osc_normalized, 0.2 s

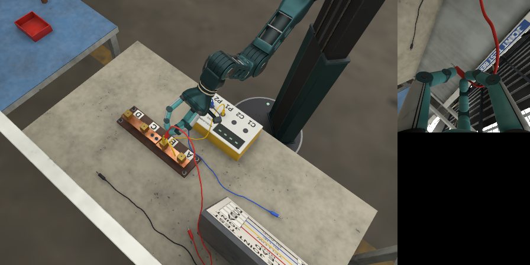R 630 445 385, 76 56 -34, 21 28 94, 14, tips 0 -25 152, 10 6 151, -8 5 149. Base. Camera 645 895 1228, -10 -45 -89, -99 15 4

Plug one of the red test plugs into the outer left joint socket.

[-0.013, -0.031, -0.278, -0.092, 0.166, -0.004, 1.00, 0.000, 0.000, 0.000, 0.000, 0.000, 0.000, 0.000, 0.000, 0.000, 0.000, 0.000, 0.000]
